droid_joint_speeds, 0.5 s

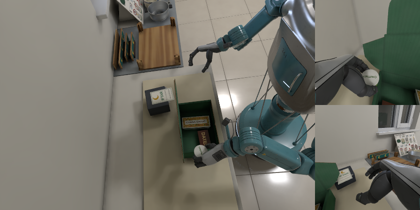R joints 33 15 -33 136 -13 -104 95, 511 -132 183, 55 44 -71, 63 -77 2, 58, tips 15 10 124, 21 83 125, 4 83 125. L joints 41 35 -16 108 30 -80 69, 608 268 143, 27 -47 -84, -84 -54 3, 44, tips 15 -17 124, 21 -77 125, 4 -76 125. Torso joints 246. Base. Camera 694 521 1001, 5 -52 -85, -97 18 -16

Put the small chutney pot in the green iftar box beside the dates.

[0.00, 0.00, 0.00, 0.00, 0.00, 0.00, 0.00, 0.40, 0.000, 0.000, 0.000, 0.000, 0.000, 0.000, 0.000, 0.000, 0.000, 0.05, -0.49, -0.42, 0.03, -0.76, -0.28, 0.53, 0.69, 0.000, 0.000, 0.000, 0.000, 0.000, 0.000, 0.000, 0.000, 0.000, 0.000, 0.000, 0.000, 0.000]
